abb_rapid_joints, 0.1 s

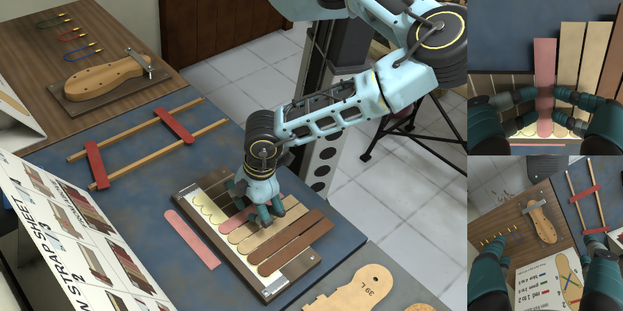R joints 111 16 -93 77 109 -97 -28, 489 -27 1149, 0 0 -100, 0 100 0, 112, tips 19 -66 131, 19 66 131, -19 66 131, -19 -66 131. L joints 65 107 -104 121 75 -54 -46, 257 455 839, -1 -1 -100, -43 90 0, 17, tips 19 17 108, 19 -16 108, -19 -16 108, -19 16 108. Torso joints 740. Base. Camera 475 974 1590, -21 -66 -72, -97 24 6
T_ROB_R: MoveAbsJ [110.7,15.6,-92.7,77.2,108.9,-97.2,-27.6], vmax, fine, tool0;
T_ROB_R: g_MoveTo 111.7;
T_ROB_R: Set_thumb [18.6,-65.8,131.2];
T_ROB_R: Set_index [18.6,65.7,131.2];
T_ROB_R: Set_middle [-18.6,65.7,131.2];
T_ROB_R: Set_ring [-18.6,-65.7,131.2];
T_ROB_L: MoveAbsJ [65.1,106.8,-104.1,121.4,75.2,-54.3,-46.1], vmax, fine, tool0;
T_ROB_L: g_MoveTo 16.7;
T_ROB_L: Set_thumb [18.5,16.6,108.2];
T_ROB_L: Set_index [18.6,-16.3,108.3];
T_ROB_L: Set_middle [-18.6,-16.4,108.1];
T_ROB_L: Set_ring [-18.6,16.4,108.1];
Set_torso [740.3];
Set_base [0.0,0.0,0.0];

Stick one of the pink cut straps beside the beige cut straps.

T_ROB_R: MoveAbsJ [110.7,15.5,-92.7,77.2,108.9,-97.2,-27.6], vmax, fine, tool0;
T_ROB_L: MoveAbsJ [66.5,102.2,-101.2,112.6,82.0,-58.2,-52.4], vmax, fine, tool0;
T_ROB_L: g_MoveTo 18.7;
T_ROB_L: Set_index [18.6,-17.9,108.2];
T_ROB_L: Set_middle [-18.6,-17.4,109.1];
T_ROB_L: Set_ring [-18.6,17.4,109.1];
Set_base [0.1,-0.1,0.0];
